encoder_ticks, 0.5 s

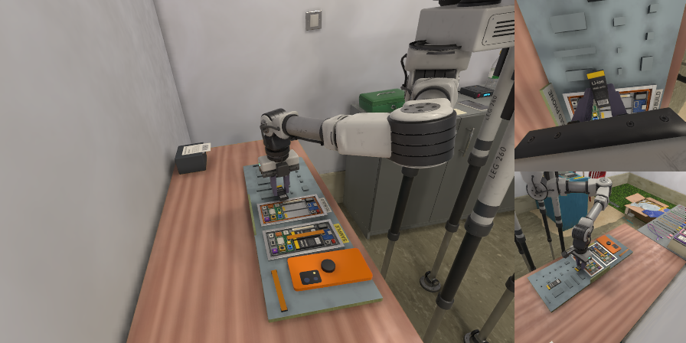R joints -57 95 99 122 91 79 18, 647 -22 51, 0 0 -100, -99 -13 0, 27. Torso joints 686. Base. Camera 750 642 544, -5 -85 -53, -99 12 -11
1398,3127,3180,3437,3080,2950,2255,27,686,0,0,2048

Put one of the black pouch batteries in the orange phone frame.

1300,3125,3179,3476,3089,2956,1750,24,686,0,0,2048
